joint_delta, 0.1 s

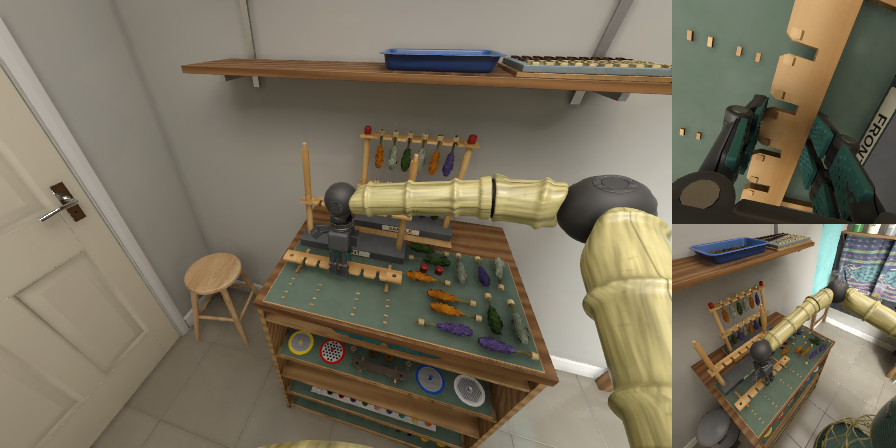R joints 100 16 75 99 97 77 -6, 687 124 73, 1 -1 -100, 100 -6 1, 43. Torso joints 644. Camera 136 18 647, 78 17 -60, 21 -98 0

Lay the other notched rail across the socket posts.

R526499522487519537479487
